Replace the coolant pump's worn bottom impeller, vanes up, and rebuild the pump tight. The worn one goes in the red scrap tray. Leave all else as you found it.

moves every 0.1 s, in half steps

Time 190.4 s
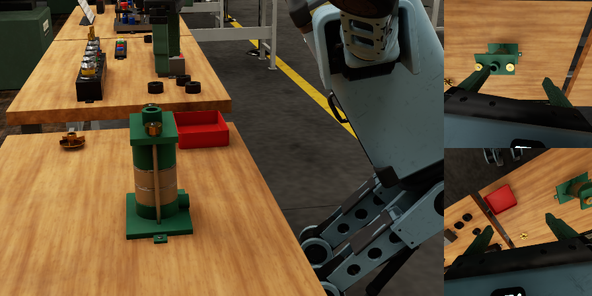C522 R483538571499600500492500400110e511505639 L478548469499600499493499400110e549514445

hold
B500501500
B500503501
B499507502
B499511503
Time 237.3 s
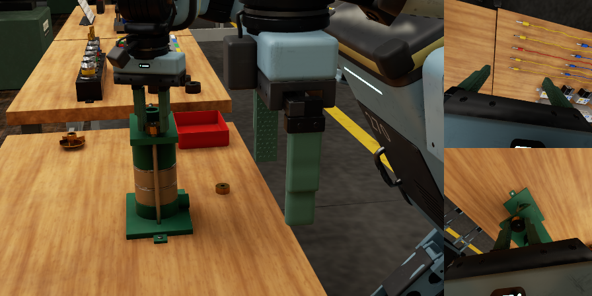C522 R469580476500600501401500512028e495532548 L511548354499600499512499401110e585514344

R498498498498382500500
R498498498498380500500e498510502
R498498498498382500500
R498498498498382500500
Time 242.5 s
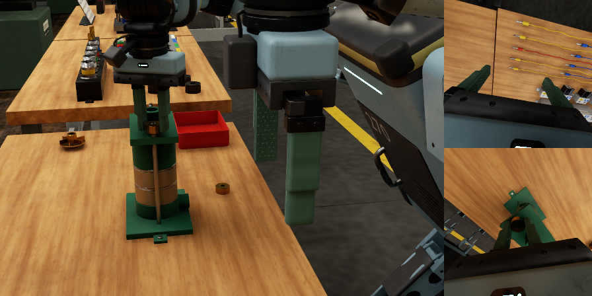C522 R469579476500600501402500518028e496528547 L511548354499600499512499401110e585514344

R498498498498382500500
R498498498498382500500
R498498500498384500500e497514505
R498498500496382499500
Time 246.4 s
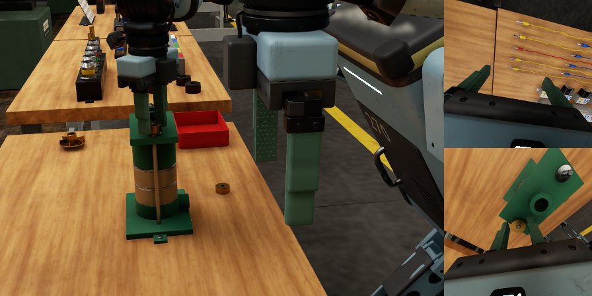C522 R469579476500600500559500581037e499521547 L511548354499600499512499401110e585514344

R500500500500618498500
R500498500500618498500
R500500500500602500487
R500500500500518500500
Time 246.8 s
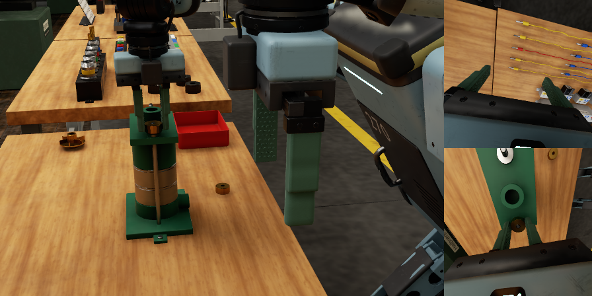C522 R469579476500600500598500520029e501516546 L511548354499600499512499401110e585514344

R500500500500430500500
R498500500500390500493
R498500500498382500500e490520506
R498500500498380502500
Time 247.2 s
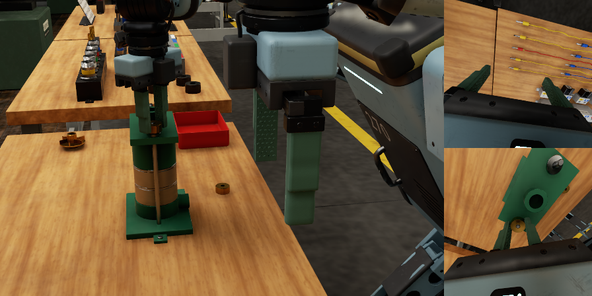C522 R469579476501600500553500585028e499520547 L511548354499600499512499401110e585514344

R498500500498380502500
R498500500498382502500
R498500500498382502500
R498500500498382502500
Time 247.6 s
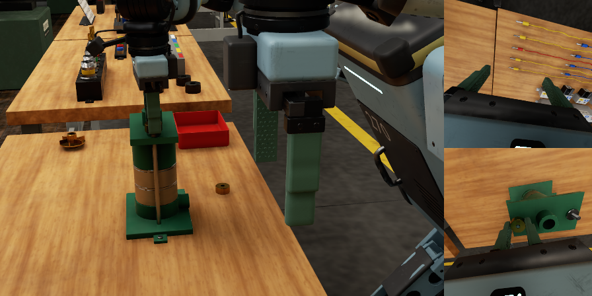C522 R469579476500600501467499594028e497525547 L511548354499600499512499401110e585514344

R498500500498382500500e495516503
R498498500498382500500
R498498500496382499500
R498498500496382499500
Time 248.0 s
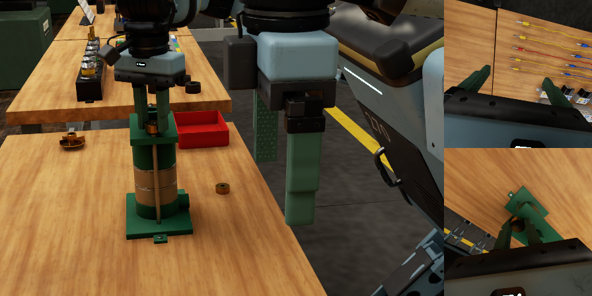C522 R469579476500600501406500533028e496529547 L511548354499600499512499401110e585514344

R498498500498382500500e497514505
R498498500498382500500
R498498500498382500500
R498498500498382500500
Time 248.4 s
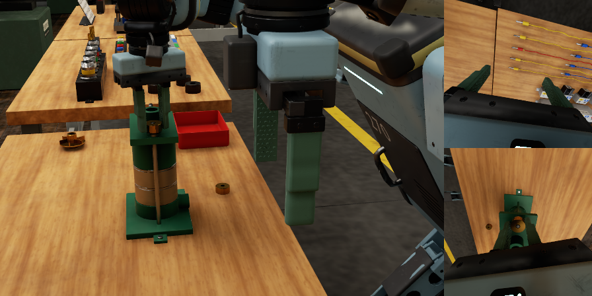C522 R469579476500600501415500447028e495533548 L511548354499600499512499401110e585514344

R498498500498382500500e498510502
R498498500498382500500
R498498500498382500500
R498498500498382502500
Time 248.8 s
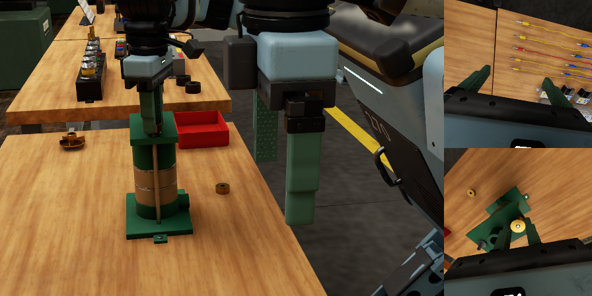C522 R469579476500600501488501401028e494536548 L511548354499600499512499401110e585514344

R498498500498382502500e498506500
R498498500498382502500
R498498500498390502500
R498498500498432500500
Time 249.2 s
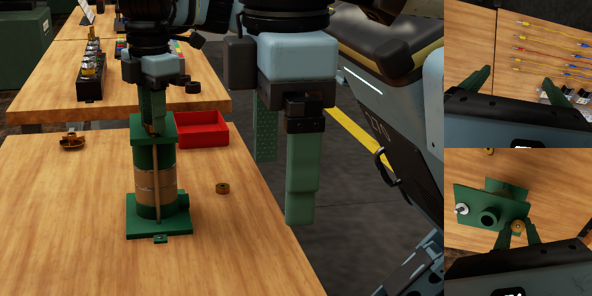C522 R469579476500600501565501424028e493538547 L511548354499600499512499401110e585514344

R498498500498476500500
R498498500498496500500
hold
hold
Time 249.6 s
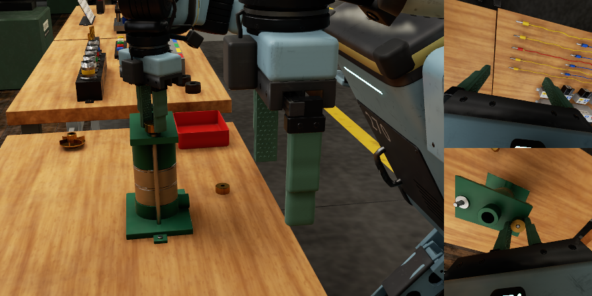C522 R469579476500600500568501427028e493539547 L511548354499600499512499401110e585514344

R498498500500552500510e507470504
R498498500500602500509
R500498500500616500500e507474504
R502502500500618498500
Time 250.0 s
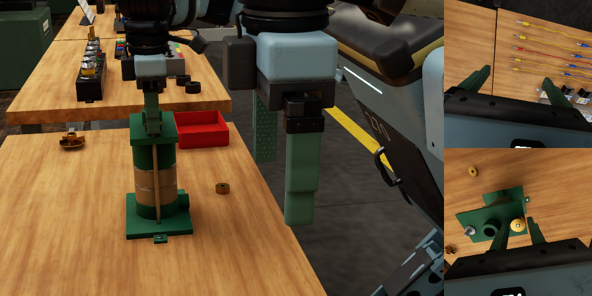C522 R469579476499600501505501400038e495533548 L511548354500600499512499401110e585514344

R500500500498620500500
R500500500500618500500
R500500500500618498500e506480499
R500500498500618498500
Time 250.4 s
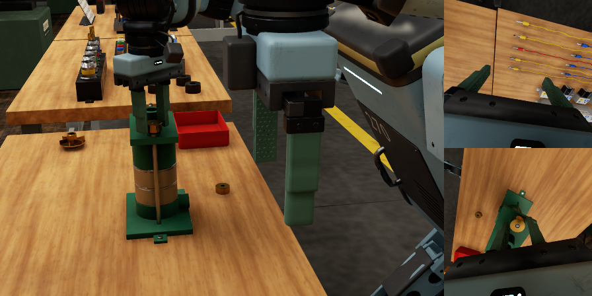C522 R469579476500600500425500434037e496530548 L511548354500600499512499401110e585514344

R500500500502618500500
R500500500502616500500
R502500500500610500500
R502500500500606500500
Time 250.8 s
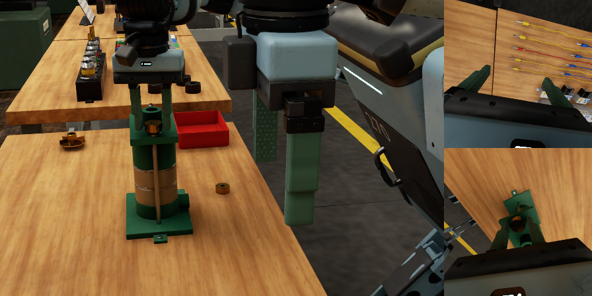C522 R469579476500600500401500514037e497527548 L511548354499600499512499401110e585514344

R500500500500608500500
R500500498500614500500
R500500500500616498500
R500500500502618498500
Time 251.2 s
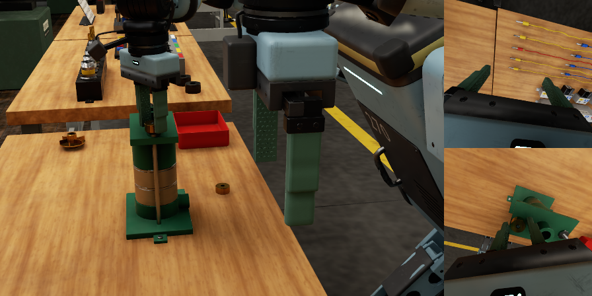C522 R469579476501600500446501584037e498524547 L511548354499600499512499401110e585514344

R500500500502618500500
R500500500502620500500e513472497
R500500500500618500500
R500500500500618500500
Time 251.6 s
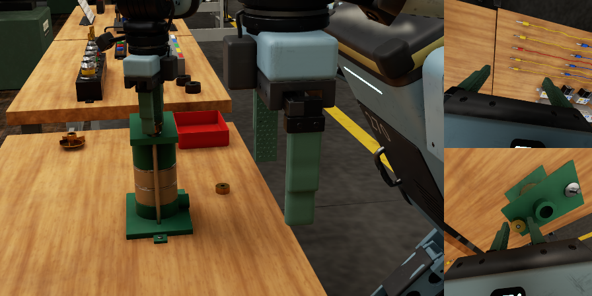C522 R469579476500600500532500595037e500518546 L511548354499600499512499401110e585514344

R500500500500616498500
R500500500500618498500
R500500500502618500500e517470487
R500500500502614500487
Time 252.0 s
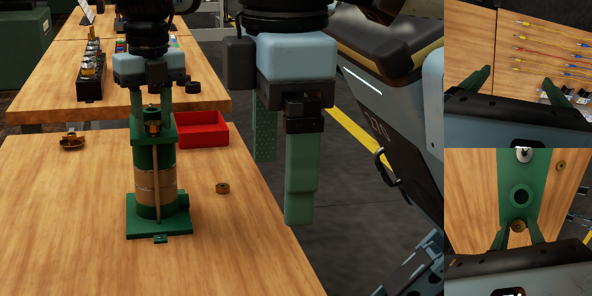C522 R469579476500600500594500534037e503513544 L511548354500600499512499401110e585514344

R500500500500546500500
R500500500500450500500
R498500500500396500492
R500500500498384500500e486524509
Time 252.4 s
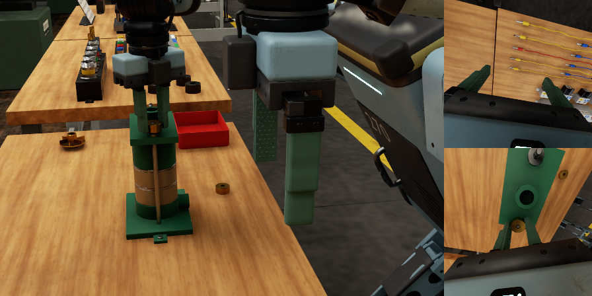C522 R469579476500600500575500566028e502514545 L511548354499600499512499401110e585514344

R500498500498382500500
R500498500498380500504
R500498500498382500500
R500498500498384502500e490520506
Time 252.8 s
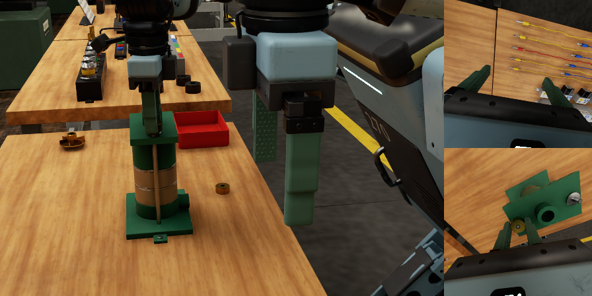C522 R469579476501600501496499600028e499520546 L511548354499600499512499401110e585514344

R500498500498382502500
R500498500498380500500
R500498500498380500500
R500498500498382500500e493518503
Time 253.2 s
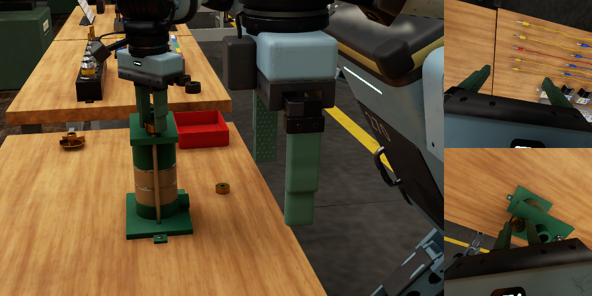C522 R469579476500600501419500559028e497525547 L511548354500600499512499401110e585514344

R500498500498382500500
R500498500498382500500
R500498500498382500500e494516501
R498498500498382500500
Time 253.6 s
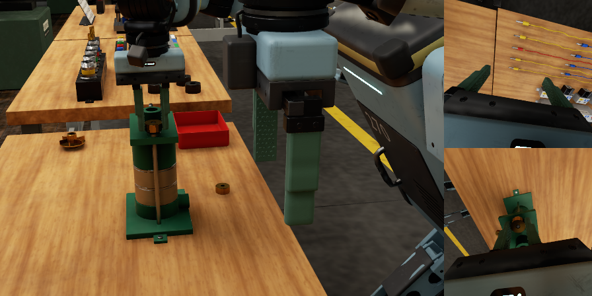C522 R469579476500600500403500474028e496529548 L511548354499600499512499401110e585514344

R498498500498382500500
R498498500498382500500e497512503
R498498500500382502500
R498498500500382502500
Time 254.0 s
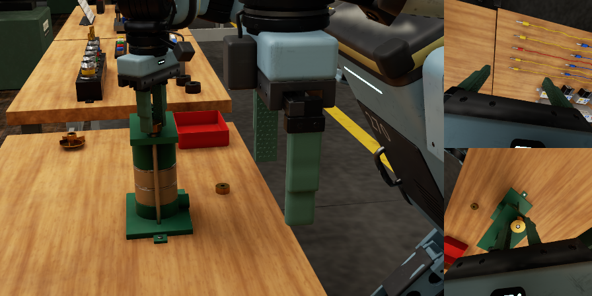C522 R469579476500600501460501408028e495532548 L511548354499600499512499401110e585514344

R498498500498382500500
R498496500498382500500
R498496500498382502500e498510502
R498496500498382502500
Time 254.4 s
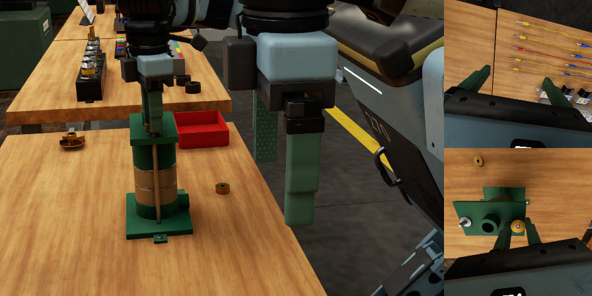C522 R469579476500600501547501412028e494536548 L511548354500600499512499401110e585514344

R498496500498418502500
R498498500498466500500
hold
hold
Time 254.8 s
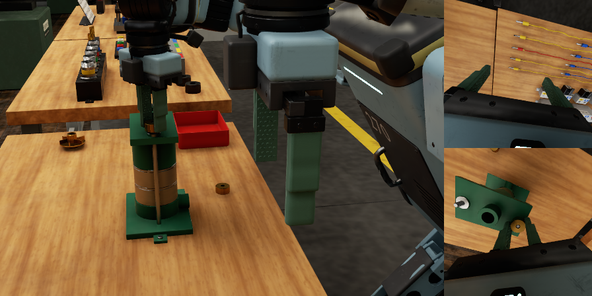C522 R469579476500600500568500427028e494537548 L511548354499600499512499401110e585514344

R498498500500550500510
R498498500500600500508e504484501
R500498500500618500500
R502500498500618498500
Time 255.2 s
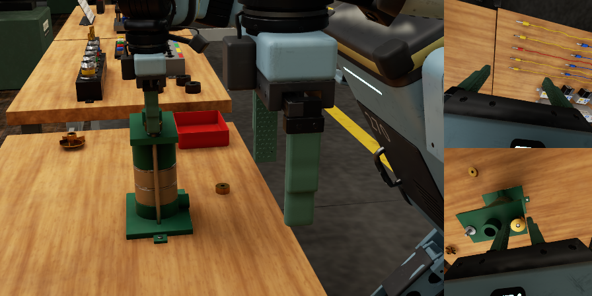C522 R469578476499600500504500400036e494535548 L511548354500600499512499401110e585514344

R500500500500618498500
R500502500500618500500e505482503
R500500500500618500500
R500500500500618500500
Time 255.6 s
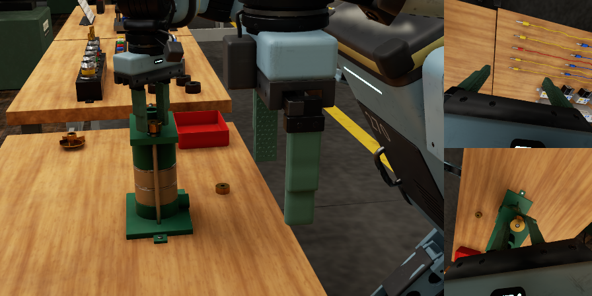C522 R469578476500600500425500434036e495531548 L511548354499600499512499401110e585514344

R500502500500618498500
R500500500500618498500e506480499
R500500500502618500500
R502500498502620500500
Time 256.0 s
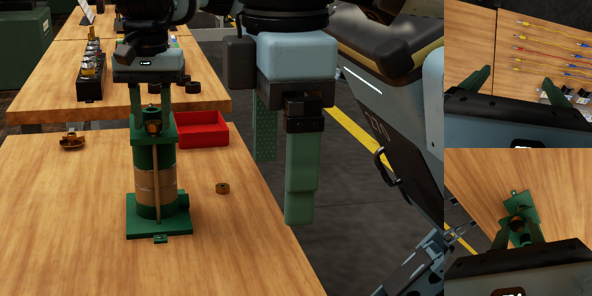C522 R469578476500600501402500517036e496528548 L511548354499600499512499401110e585514344

R502500498500618500500
R500500500500618500500e509476498
R500500502500618498500
R500500500500618498500
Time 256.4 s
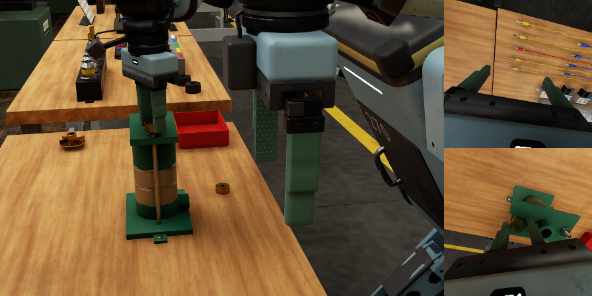C522 R469578476501600500452501588036e498523547 L511548354499600499512499401110e585514344

R500500500502618500500
R500500500502618500500
R500500500500618500500e511474494
R500500500500618500500
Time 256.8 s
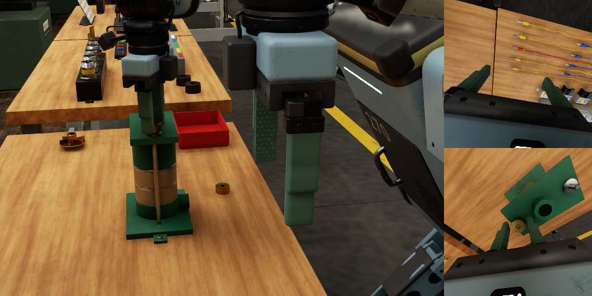C522 R469578476500600499539501592036e500518546 L511548354500600499512499401110e585514344

R500500500502618498500
R500500500502618498500
R498500500500618500500e517470489
R500500500500602500488
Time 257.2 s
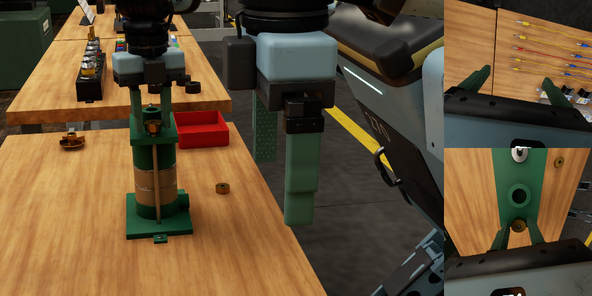C522 R469579476500600500596500529036e503513544 L511548354500600499512499401110e585514344

R502498500500518500500
R500500500500430500500
R498500500500388500492
R498500500498380500500
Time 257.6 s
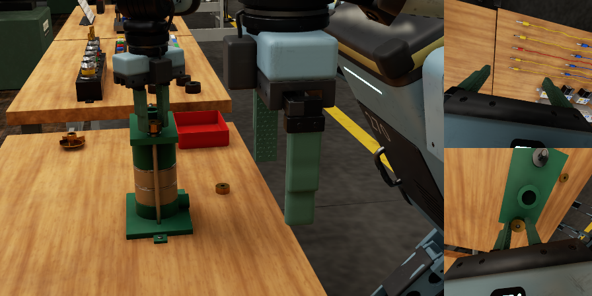C522 R469578476500600500570500571029e502515545 L511548354499600499512499401110e585514344

R498500500498382500500e488524510
R498500500498382502500
R498500500498382502500
R498500500498382502500
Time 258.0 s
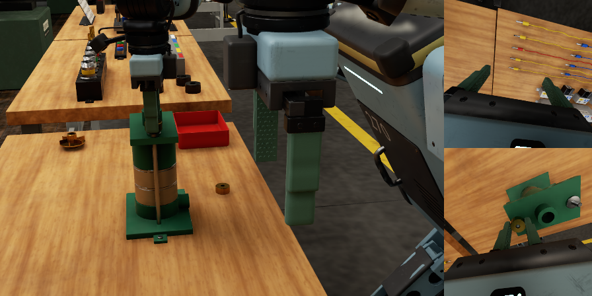C522 R469578476501600500489500599029e499520546 L511548354499600499512499401110e585514344

R498500500498382502500e492520507
R498500500498382500500
R498500500498382500500
R498500500498382500500
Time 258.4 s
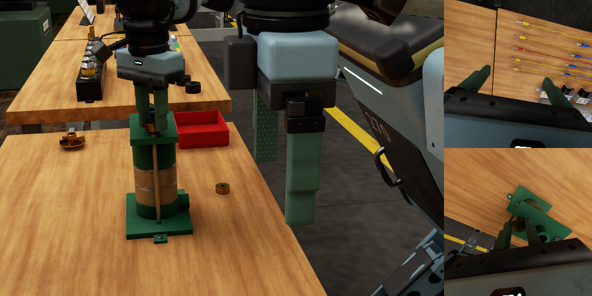C522 R469578476500600501415500553028e497525547 L511548354499600499512499401110e585514344

R498500500498382500500e495516505
R498500500498382500500
R498498500498382500500
R498498500498382500500
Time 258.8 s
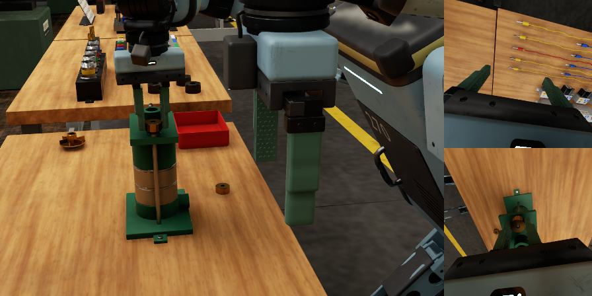C522 R469578476500600501405500468028e496529548 L511548354499600499512499401110e585514344

R498498500498380500500e497512503
R498496500498382502500
R498496500498384502500
R498494500500382502500
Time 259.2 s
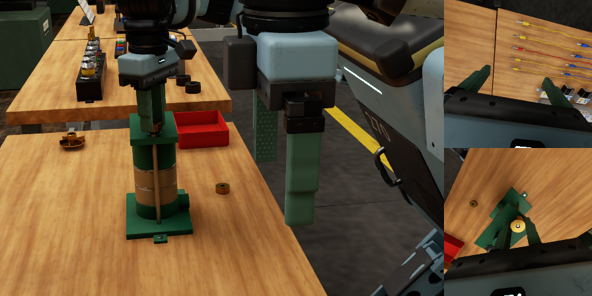C522 R469578476500600500466500406028e495533548 L511548354499600499512499401110e585514344

R498494500500380502504
R498494500498380502500e498506500
R500494500498384500500
R500498500500390500500
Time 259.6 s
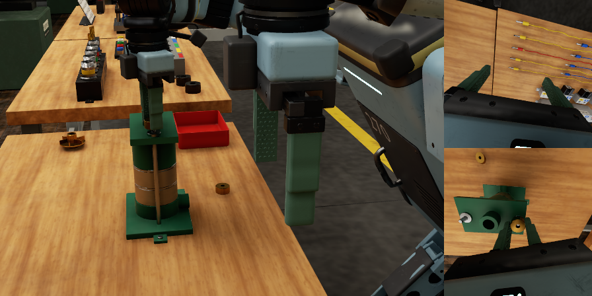C522 R469577476500600500552500414028e494535548 L511548354499600499512499401110e585514344

R500500498500430500500
R500500500
hold
hold
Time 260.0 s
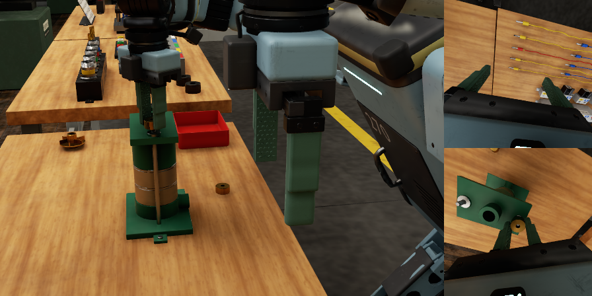C522 R469577476500600500568500427028e494537548 L511548354499600499512499401110e585514344

R500488500500500500490
R502474500500502500500
R516470501500518502500
R534478503500538500500
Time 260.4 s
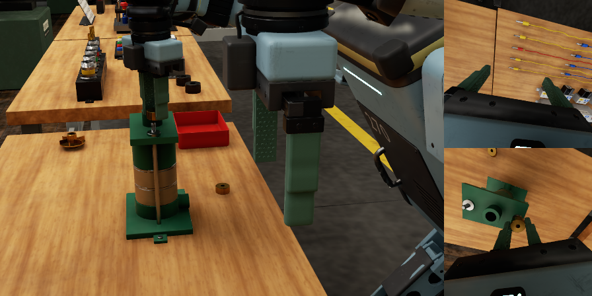C522 R471573476499600500561500420028e494534548 L511548354500600499512499401110e585514344

R556504508502558500500e507486526
R573532512502572498500e507486532
R579552511500580498500e507492534
R579564511500586498500e504500528
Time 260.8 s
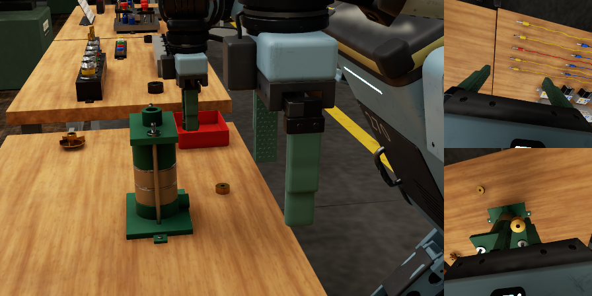C522 R487581478499600500510500400028e496531554 L511548354500600499512499401110e585514344

R573572512500586498500e500510518
R565576510500586500500e498514510
R561584509500588498500e496520501
R554590508500588498500e493528496
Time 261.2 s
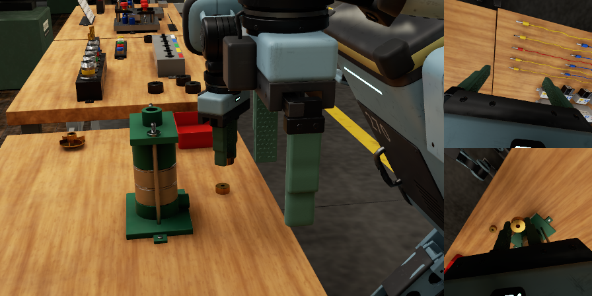C522 R501599480500600501447500415028e495534556 L511548354500600499512499401110e585514344

R546596506500590500500e491530494
R536598504500590500500
R526594504500584500500
R514578503500562500500
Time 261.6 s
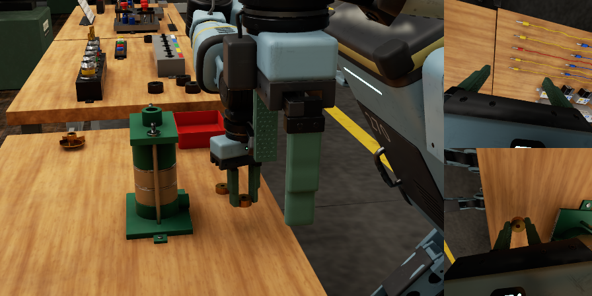C522 R508620481500600500407500463028e493543553 L511548354499600499512499401110e585514344

R506556501500538500500
R502536500500518500500
R500522500
R500516500
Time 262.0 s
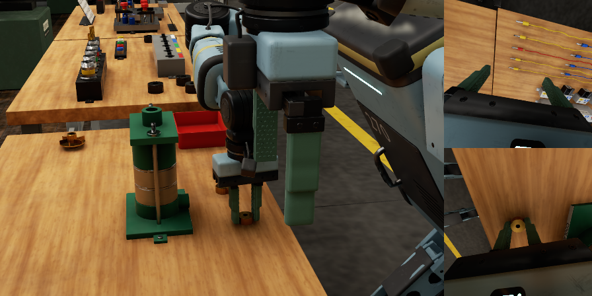C522 R509627481500600500403500475028e492549552 L511548354499600499512499401110e585514344

R500512500
hold
hold
R500504500
R500502500500500498514
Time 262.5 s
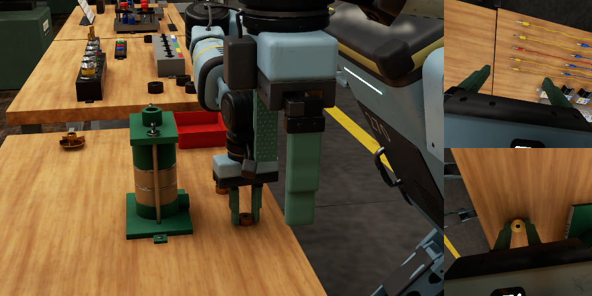C522 R509628481500600500403500475028e492549552 L511548354499600499512499401110e585514344

hold
hold
hold
R500498498
R500488500
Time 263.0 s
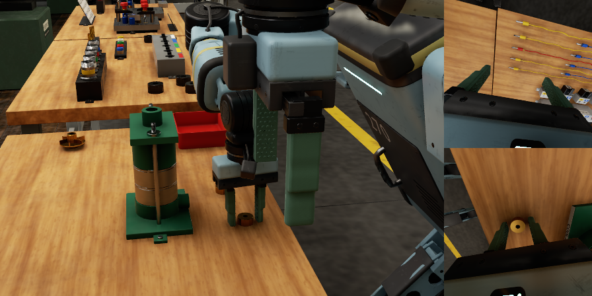C522 R509628481500600500403500475042e492550552 L511548354499600499512499401110e585514344

R498472500500506500500
R493446503500526500500e506460511
R487422505502548500500
R476408509502562500500
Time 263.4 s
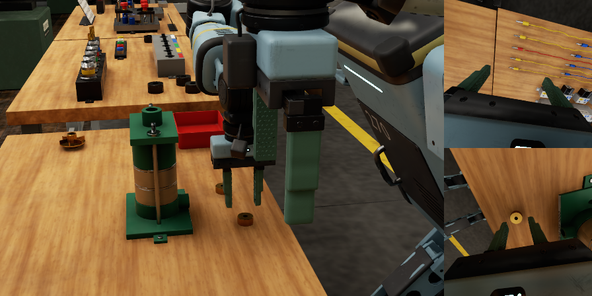C522 R507616482500600500400500494042e494542554 L511548354499600499512499401110e585513344

R462400514500572500505
R451396516500576500500
R443398516500578500505e523444527
R437404517502576500500e524444522
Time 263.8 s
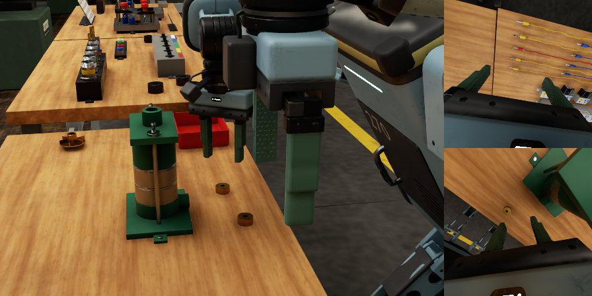C522 R497594485500600500413500549051e498530561 L511548354499600499512499401110e585514344

R431408518502576498500
R422416518500576500500
R415426516500574500500
R416446510502566500500
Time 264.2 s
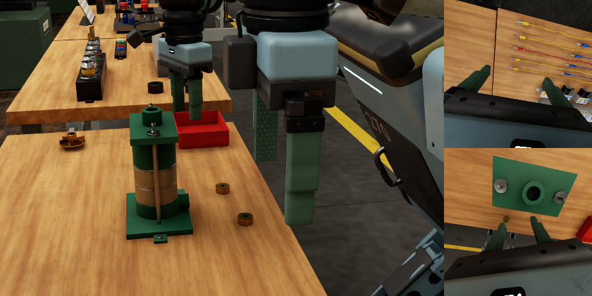C522 R481575489501600499454501589051e502522563 L511548354499600499512499401110e585514344

R421468505502556500500
R442488502500540500500
R464502498500524502500
R484504499502510502500
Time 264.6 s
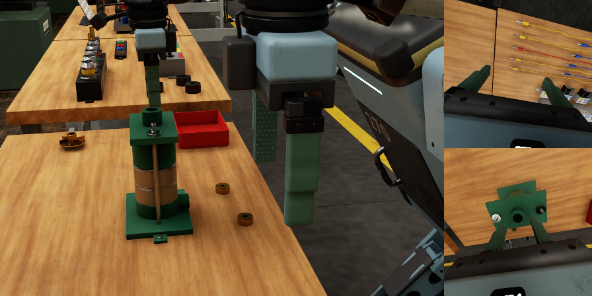C522 R468571490501600500485501599051e501521559 L511548354499600499512499401110e585514344

R496502499
R500500500500500500500
hold
hold
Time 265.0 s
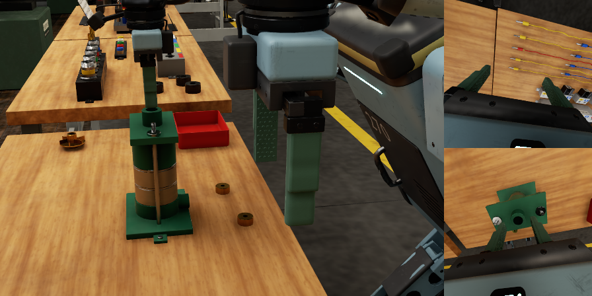C522 R467571490500600500486500599051e501521559 L511548354499600499512499401110e585514344

hold
hold
R500510500
R500520500
R500532500e499506504
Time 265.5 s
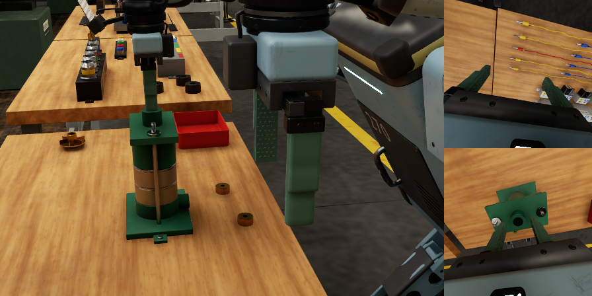C522 R467573490500600500486500599051e501522559 L511548354499600499512499401110e585514344

R502536500
R502530500
R500524502
hold
